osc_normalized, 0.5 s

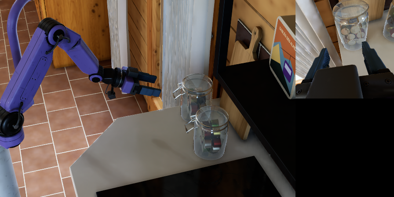R 392 438 132, 73 58 -37, 62 -78 0, 70. Camera 1033 -802 1173, -37 69 -62, 88 47 0

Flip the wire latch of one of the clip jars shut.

[0.401, 0.114, -0.133, 0.238, -0.299, 0.001, -0.17]
